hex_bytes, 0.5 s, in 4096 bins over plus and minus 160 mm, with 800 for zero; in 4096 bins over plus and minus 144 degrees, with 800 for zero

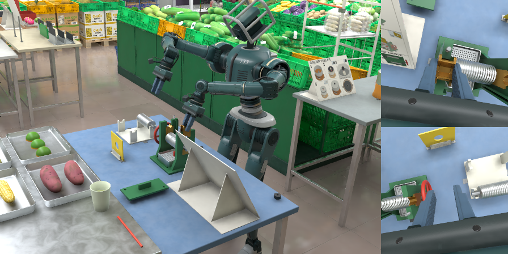R -157 695 2042, -36 90 -23, -55 0 84, 31. L 2 793 1811, -36 90 -24, -55 1 84, 25. Base. Camera 1861, 1 40 92, 100 -3 0

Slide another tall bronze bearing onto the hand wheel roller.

800800800800800800B886D8805A62800800800FFF800800800
